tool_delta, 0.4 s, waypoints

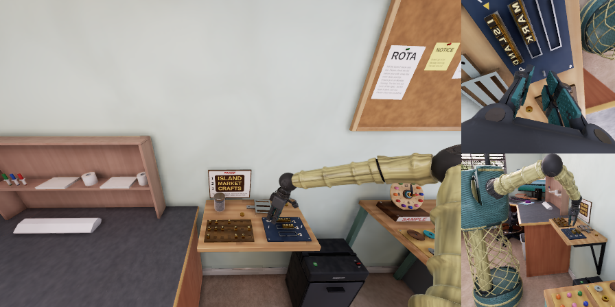R 227 650 611, -21 98 -1, -60 -14 -79, 27. Base. Camera 728, 0 41 91, 100 0 0

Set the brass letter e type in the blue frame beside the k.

R476509509516509577500 B500500500
